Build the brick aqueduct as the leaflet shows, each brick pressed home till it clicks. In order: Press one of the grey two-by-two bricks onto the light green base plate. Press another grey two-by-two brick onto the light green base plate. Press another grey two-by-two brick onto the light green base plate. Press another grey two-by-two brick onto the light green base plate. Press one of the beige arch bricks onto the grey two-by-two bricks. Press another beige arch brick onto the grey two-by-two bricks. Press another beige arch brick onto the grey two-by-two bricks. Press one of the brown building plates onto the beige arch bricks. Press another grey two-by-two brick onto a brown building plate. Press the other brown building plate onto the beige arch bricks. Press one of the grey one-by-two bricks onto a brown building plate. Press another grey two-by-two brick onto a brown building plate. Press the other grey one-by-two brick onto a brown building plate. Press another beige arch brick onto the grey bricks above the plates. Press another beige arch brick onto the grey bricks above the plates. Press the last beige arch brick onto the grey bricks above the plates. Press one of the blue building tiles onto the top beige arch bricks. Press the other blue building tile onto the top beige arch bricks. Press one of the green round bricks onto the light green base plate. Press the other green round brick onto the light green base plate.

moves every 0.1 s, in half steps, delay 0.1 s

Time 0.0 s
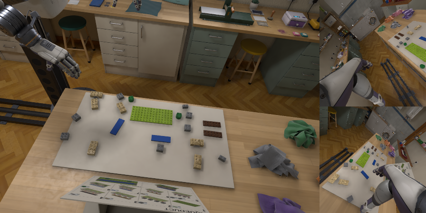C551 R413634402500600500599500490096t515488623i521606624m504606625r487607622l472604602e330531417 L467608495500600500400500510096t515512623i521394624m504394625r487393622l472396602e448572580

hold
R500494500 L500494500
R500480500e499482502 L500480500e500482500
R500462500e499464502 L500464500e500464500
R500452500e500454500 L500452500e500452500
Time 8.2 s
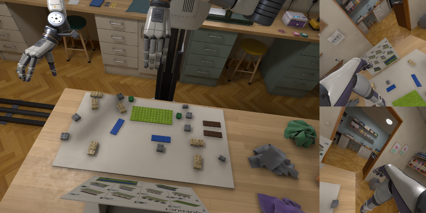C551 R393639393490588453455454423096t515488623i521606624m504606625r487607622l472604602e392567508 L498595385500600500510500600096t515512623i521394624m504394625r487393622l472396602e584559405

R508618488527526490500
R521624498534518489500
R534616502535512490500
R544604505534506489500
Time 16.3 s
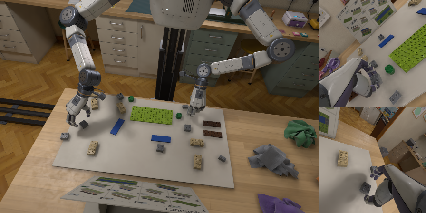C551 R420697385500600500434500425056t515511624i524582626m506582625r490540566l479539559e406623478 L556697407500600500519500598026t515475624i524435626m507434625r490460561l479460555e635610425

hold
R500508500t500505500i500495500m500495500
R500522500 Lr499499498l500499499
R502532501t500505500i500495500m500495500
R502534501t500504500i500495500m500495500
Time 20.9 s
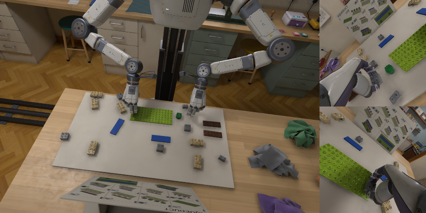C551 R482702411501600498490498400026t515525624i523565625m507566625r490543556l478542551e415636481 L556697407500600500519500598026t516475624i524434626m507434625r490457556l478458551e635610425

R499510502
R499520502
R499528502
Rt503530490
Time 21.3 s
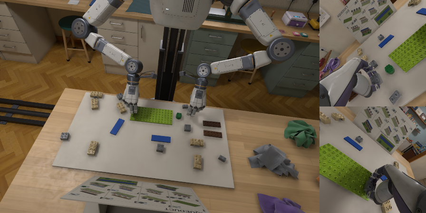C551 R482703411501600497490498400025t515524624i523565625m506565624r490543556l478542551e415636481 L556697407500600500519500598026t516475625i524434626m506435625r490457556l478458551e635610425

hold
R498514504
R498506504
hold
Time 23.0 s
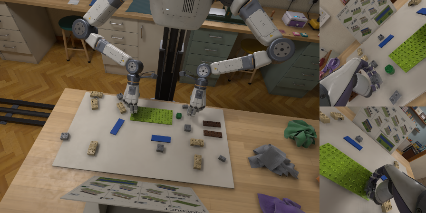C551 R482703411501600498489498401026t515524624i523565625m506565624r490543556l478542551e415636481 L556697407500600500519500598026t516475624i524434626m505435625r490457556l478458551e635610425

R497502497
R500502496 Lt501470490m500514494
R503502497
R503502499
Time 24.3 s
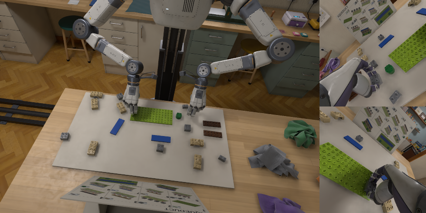C551 R482704411501600498489498401026t514524624i523565625m506565624r490543556l478542551e416636481 L556697407500600500519500598026t515475625i524435626m506435625r490457556l478458551e635610425

R498514499
R497506501
R498504499
hold
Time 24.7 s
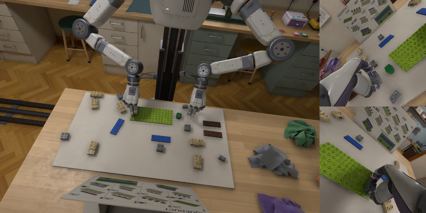C551 R482704411501600499489499401026t514524624i523565625m506565624r490543556l478542551e416636481 L556697407500600500519500598026t515475625i524435626m506435625r490457556l478458551e635610425

hold
hold
hold
R500502500t501516496i499493498m500493498 Lt503469489
Rt500501500i500500501m500499500
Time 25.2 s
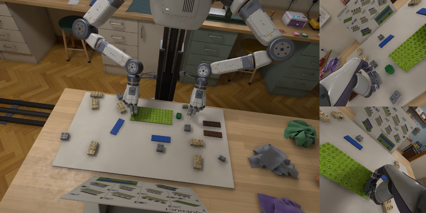C551 R482703411501600499490499401026t514524624i523565625m506565624r490543556l478542551e416636481 L556697407500600500519500598026t515475625i524435626m506435625r490457556l478458551e635610425

R498500499t500498500i500502500m500502500
R500496500t500496500i500504500m500504500
R500480500t500491499i500511499m500511500r500499502l500499501
R502460496500496500500t500487500i500515500m500515501r500498505l501498505
R513448475500482500500t501492500r500499504l500499504
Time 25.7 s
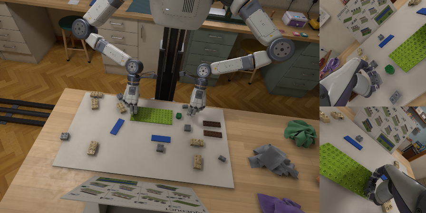C551 R482702411501600499489499401037t514519624i523570625m507571625r490543557l478541551e415636481 L556697407500600500519500598026t515475624i524435626m506435625r490457556l478458551e635610425

R529450452500464500500r500497504l501498504 L496500500
R542466431502450501500r500498504l501499504 L480496500500498500500
R546486424502442501500l501500504e510472425 L458492501500494500500e460510477
R547500420500438500500i501500500r500500502e515470419 L429488501500490500500e432520467
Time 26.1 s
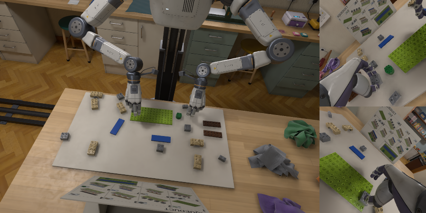C551 R487693403500600499511499401056t515511624i523582625m507582625r490540563l479539556e414632473 L555697407500600500518500598026t515475624i524435626m506435625r490457556l478458551e634611424

R546502420500438500500r500500502 L407486501499488497500e409530463
R547502422501438498500l500500501 L397492504499486497500e397540470
R547498422501440498500r500501501 L403504504498486499500e401540481
R549498421500438500500 L437522504500490500500
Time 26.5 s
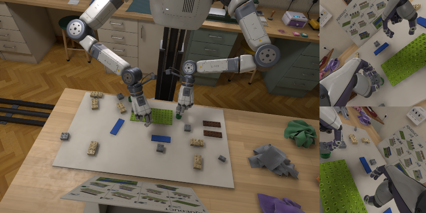C551 R497693387500600500552500414057t515511624i524582625m507583625r490539565l479539559e419625456 L538694407501600499511500599026t515475624i524435626m506435625r490457556l478458551e617616418

R550500419500438500500 L472534503
R548500419500440500500e576478420 L497526501
R547498422500442500500 L503512499
R547500427498442499500
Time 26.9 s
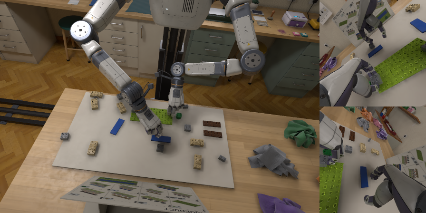C551 R506693371499600501582501443056t515511624i524582625m507583625r490540566l479539560e431618438 L530699408501600500506500600026t515475624i524435626m506435625r490457556l478458551e608622417

R543504430498444499500
R532516449498458499500
R520524470500474500500
R506520487499488502500
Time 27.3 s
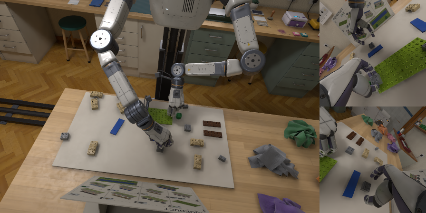C551 R515694358500600500597500476057t515511624i524582625m507583625r490540566l479539560e454620428 L530700407501600500506500600026t515475624i524435626m506435625r490457556l478458551e608622417

R500510496
hold
hold
R500500500 L500500500
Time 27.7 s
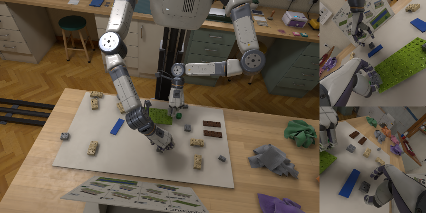C551 R516696356499600500598501482056t515511624i524582625m507583625r490540566l479539560e460620426 L530700407501600499506500600026t515475624i524435626m506435625r490457556l478458551e608622417

R502508501t500506500i500495500m500495500 L500504500
R501522503 L501512498501504503500
R501532503i500495500m500495500 L501518498500504504500
R502534501t500504500i500495500m500495500 L501514503
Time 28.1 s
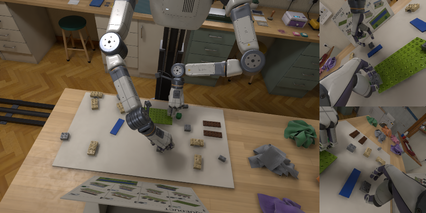C551 R516698356499600500598501482049t515515624i524578625m507579626r490540566l479539560e461621427 L530701407500600500507500600026t515475624i524435626m506435625r490457556l478458551e608622418

R500528500t500504500i500495500m500495500 L500508504
R500520500i500495500m500495500 L497504503
R498510499t500504500i500495500m500495500 L496502498
Ri500495500m500495500 L499502497
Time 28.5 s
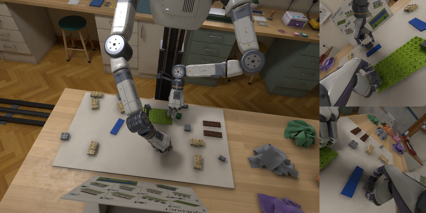C551 R516704356499600500598501481038t516519624i524572625m507573625r490540566l479539560e466623427 L530702408499600499508501600026t515475624i524435626m506435625r490457556l478458551e609623418

Rt499504500i500495500m500495500 L502502496
Rt499504500i500495500m500494500 L503502497
Rt500504500i500495500m500494500 L503504499
Ri499498499m500498499 L502506501
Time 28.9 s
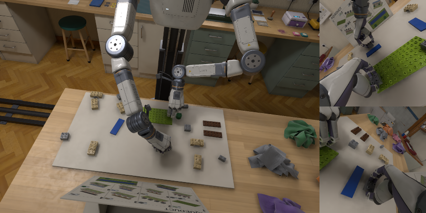C551 R516704356499600500598501481029t515522624i524567626m507567626r490540566l479539560e466623427 L530702407499600500508500600026t515475624i524435626m506435625r490457556l478458551e609623419

R500498500t501516496i498493498m499493497r500500498l500500498 L500512500e495500498
R500490500t503527491i498489496m499489494r500500497 L500522500
R501478498t503530490i498486496m499487494r500500497l501500497 L500526500
R499462497t503530490i498484495m499485494r500500497
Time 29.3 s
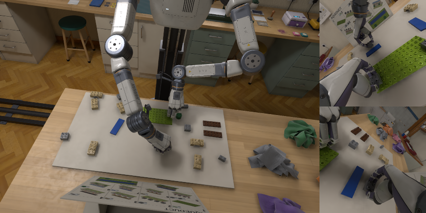C551 R516703357499600500598501481026t515524624i523566625m506566625r490540564l478539558e465623427 L530703407499600499508501600026t515475624i524435625m506435625r490457556l478458551e608623418

R499462497t502529490r500500497l501501498 L502516501
R499478497501498498500r500500497l500500498 L502506501
Rr500500497l500500498 L502502501
L500502500
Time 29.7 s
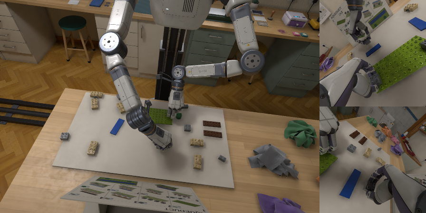C551 R516697356500600500598500482026t515525624i523565625m506565625r490540560l479540555e460621427 L530703407499600499508501600026t514476624i524435625m506435625r490457556l478458551e609623418

Rr500501497l500501498
hold
L500502500
R500500500r499501499l500501498 Lt503475492i498513496m500511495
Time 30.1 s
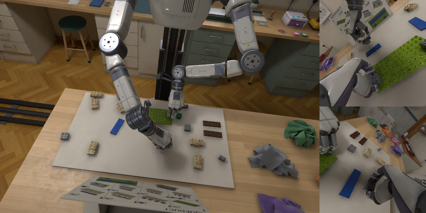C551 R516697356500600500598500482026t515525624i523565625m506565625r490541557l479541553e460621427 L530703407499600499508501600026t514476624i524435625m506435625r490457556l478458551e609623418

R496500514e477496503 Lt501490498i499505499m500504499
R490500533 L500500500t500501500i500499500m500499500
R479500556500498500500r500502499 L500498500t500503500i500497500m500497500
R473500578501496498500 L500496500t500504500i500495500m500495500
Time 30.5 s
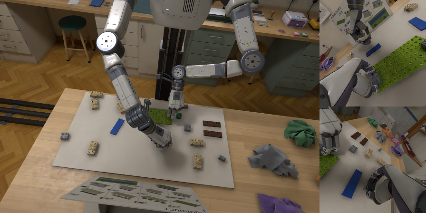C551 R515697359500600500598500482026t515525624i523565625m506565625r490542557l478541551e455621428 L530703407499600500508501600028t515477625i523434626m506434625r490457556l478458551e609623418

R469498591501496498500 L503484499t500513500i500485500m500485500r500501502l500501501
R468498600503496499500 L506468496i500485500m500486500r500502506l501502505
R470496600503494499500e416492549 L523460478t500507500i500490500r500501504l500501504e527466488
R469498602e422488550 L546462457r500501503l501502504e544454489
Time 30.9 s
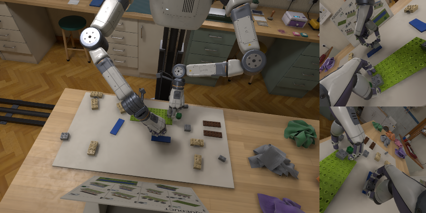C551 R509696376500600500599500485026t515525624i523565625m506565625r490543556l478542551e437622437 L530700407499600500508501600052t515488625i523421626m506421625r490458558l478460553e610622418

R470498600501494498500e428488553 L563474439501500498500r500502503l501502503e559450496
R470498600e433488555 L573484432t500499500r500502504l501501503e564454505
R470500594501496498500 L573490432e559460510
R471506588503496499500 L566496438500498500500r500500502e550466510
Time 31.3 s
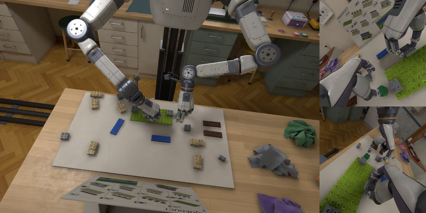C551 R503696396501600500599499488026t515525624i523565625m506565625r490543556l478542551e421619447 L542694396500600500508500600057t515489625i523418626m506418625r490461563l479462558e621613417

R479514561503496499500 L547508455r500499501l500500501
R488524536t501529490m500486494 L528518473r500499501
R497520512 L511518490r500499501
hold
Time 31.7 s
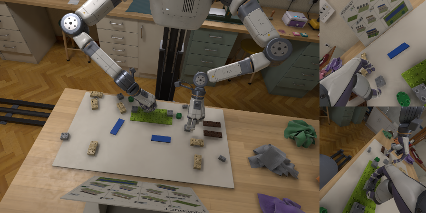C551 R499698410502600501600499490026t515525624i523565625m506566625r490543556l478542551e414619455 L552695387500600500507500600056t515489625i523418626m506418625r490460565l479461559e628608419

hold
hold
R499508497499502502500 L498516499t500495500i500504500m500505500
R499514497499506502500 L498530499
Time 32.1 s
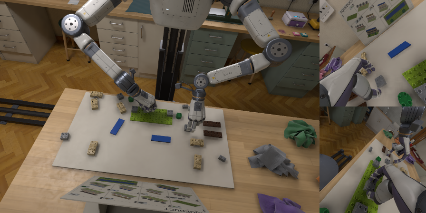C551 R499700410501600501600499490026t514525624i523565625m506566625r490543556l478542551e415619455 L552696387500600500507500600056t515489625i523418626m506418625r490460566l479461559e628609419

R499516502 L500536500i500505500m500505500
R500510504 L500532500t500496500i500505500m501505500
R498504504 L500522500t500496500i500506500m501505500
R496502500 L499514502t500496500i500506500m500505500
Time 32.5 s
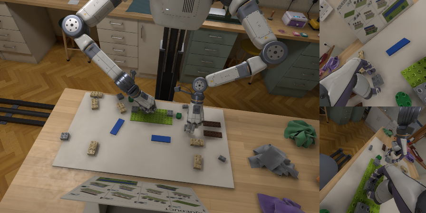C551 R498702410501600501599499488026t513525624i523565625m506566625r490543556l478542551e415620456 L552703386500600500507500600044t515483625i523424626m506425625r490460566l479461559e626613420

R497502497 Lt500495500i500506500m500505500
R500502496 L500502500t500495500i500507500m500505500
R503502497 Lt500495500i500507500m500505500
R504502500 Lt500495499i500507499m500505500
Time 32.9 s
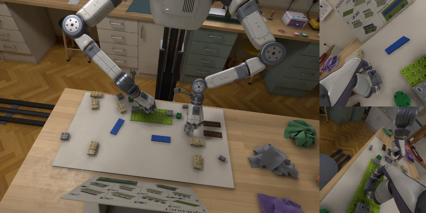C551 R498702410501600501599499488026t513525624i523565625m506566625r490543556l478542551e415620456 L552704387500600500507500600031t515477625i524432626m507431625r490460566l479461559e626614420

R502504501 Lt500500499i500502499m500505500
R500508500t504530490i499486495 Lt501492499i500505499m500502499
R500516500 L501492498t502479495i499509497m499506497r500500497l500499498
R500524500 L501482498t503469490i498514496m499511495l501500497
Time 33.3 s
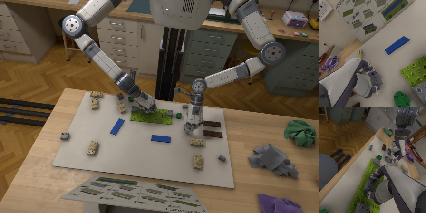C551 R498702410501600501599499488026t514525624i523565625m506566625r490543556l478542551e415621456 L552704387500600500507500600029t515478624i524435625m507434626r490460566l479461559e626614420

R499522502 L501468498t503469489i498516495m499513495r500500497l501499497e506476492
L500458500m500514495r500500497l501499497
R499508502 L499470497i497517494m500514494r500500497
R499500502 L499488497501500498500r500500497l500500498
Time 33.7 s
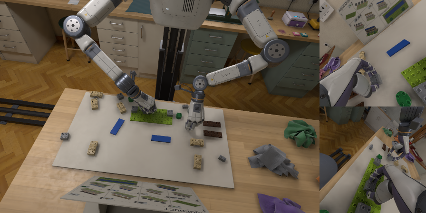C551 R499703410501600500599499488025t514524624i524564625m506565625r490543556l478542551e416621456 L552697387500600500507500600026t515475624i525435626m507433625r490460562l479460555e628609419

Lr500500497l500500498
hold
R499500502 Lr500499498l500499498
hold
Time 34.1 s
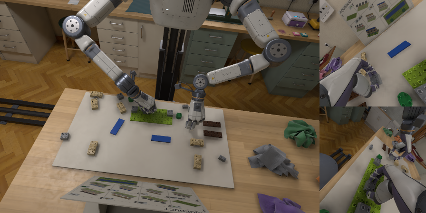C551 R498703410501600501599499488026t514524624i524564625m506565625r490543556l478542551e416621456 L552697387500600500507500600026t515475624i523435626m507434625r490460559l479460553e627609419

hold
Lr499499499l500499499
Rt502515496i499493498m500492497 L497494503500504500500
R500498500t499500500i500499500m500499500 L491480505500510500500
Rt500498500i500502500m500502500 L479476512500524500500t504470489r500499499
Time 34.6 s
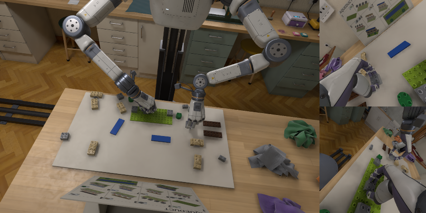C551 R498703410501600501599499488026t514524624i524565625m506566625r490543556l478542551e415621456 L552696387500600500508500600026t515475624i523435626m507434625r490458557l478458551e627609419

Rt500497500i500504500m500504500 L465482519499540502500
R498486499t501492500i500511500m500511500r500499502l500499501 L454494528499552502500e496480489
R498466499t501486500i500516500m500515500r500498505l501497503 L451498530499558502500
R482452501500490500500t501491500i500512500r500499504l501498505 L448498531500560500500
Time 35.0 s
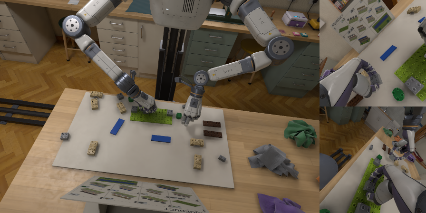C551 R498701410501600501599499488041t514517624i524573625m507574625r490543557l478541551e414620456 L544693391500600499537501593026t515475624i523435626m507434625r490458556l478458551e627604417

R449448505500474500500i499506500r500498506 L446498532502560501500
R416460510499458502500t500501500r500499505l500500502 L446498532502560501500e471472476
R395480514500446500500r500499504l500500502 L446498531501560503500e462464472
R386498514500440500500 L446498531499560502500
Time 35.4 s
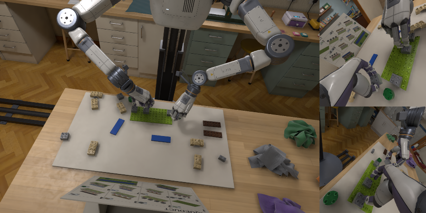C551 R489693411500600500600500504057t515510624i524582625m507583625r490540563l479539556e410614458 L535693397499600500568500573026t515475624i523435626m507434625r490458556l478458551e623601414

R388506515500440500500r500500502l500500502 L448498531501560503500
R408514513502450501500r500500501 L448498531502560501500
R439522507502468501500l501500502 L449498530502560501500
R470524504499484502500e503500493 L447504529502560501500
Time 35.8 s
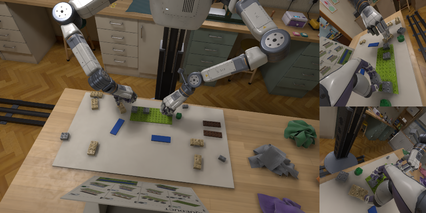C551 R466693414500600500590500544056t515511624i523582625m507583625r490540566l478539558e406611462 L523692404499600501594501533026t515475624i523435626m507434625r490458556l478458551e608590406

R488516501499494502500 L450514528502556501500
L461526522500544500500
R500500500 L480538515500524500500
L495534506
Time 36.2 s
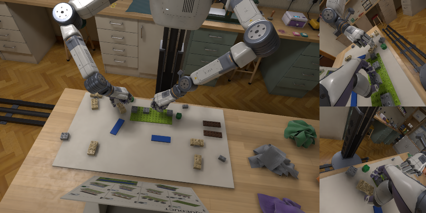C551 R464696415500600500588500548056t515511624i523582625m507583625r490540566l479539559e407611461 L514695409499600502600501501026t515475624i523435626m507434625r490458556l478458551e593585403

L501520503
hold
hold
hold
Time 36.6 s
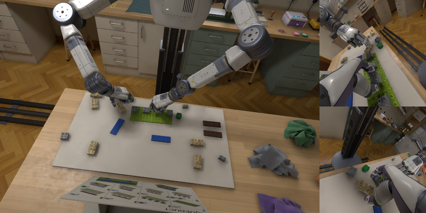C551 R464696415499600500588501548056t515511624i523582625m507583625r490540566l479539559e407611461 L514699409499600502600501498026t515475624i523435626m507434625r490458556l478458551e591589403

R500516500t500505500i500495500m500495500 L496508498
R500530500 L495516498500502500500
R500536500t500505500i500495500m500495500 L497516501
R500532500t500504500i500495500m500495500 L498510504
